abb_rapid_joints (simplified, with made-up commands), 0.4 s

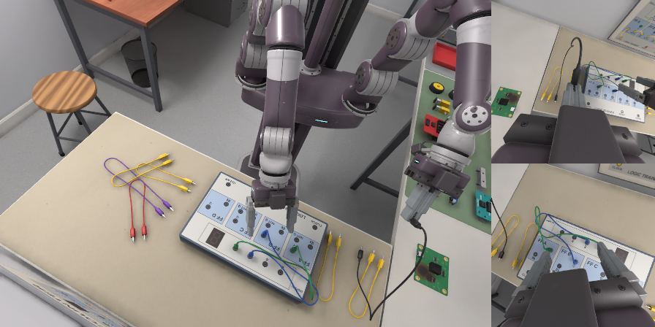R joints -14 24 19 95 18 8 -22, 578 -48 165, 55 18 -82, 32 -95 0, 90. L joints 13 13 -5 116 47 25 -59, 533 224 300, 64 -17 -75, -17 -98 8, 3. Torso joints 713. Base. Camera 844 -139 806, -56 -1 -83, -20 97 12
T_ROB_R: MoveAbsJ [-14.2,23.9,18.8,94.6,18.4,7.7,-22.2], v10, fine, tool0;
T_ROB_R: g_MoveTo 90.1;
T_ROB_L: MoveAbsJ [12.6,13.4,-5.4,116.2,47.1,24.9,-58.8], v10, fine, tool0;
T_ROB_L: g_MoveTo 2.7;
Set_torso [713.4];
Set_base [0.0,0.0,0.0];

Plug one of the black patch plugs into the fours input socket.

T_ROB_R: MoveAbsJ [-14.2,23.8,18.9,94.6,18.7,7.7,-22.4], v10, fine, tool0;
T_ROB_L: MoveAbsJ [14.9,10.1,-9.5,108.2,53.8,31.4,-54.0], v400, fine, tool0;
T_ROB_L: g_MoveTo 0.3;
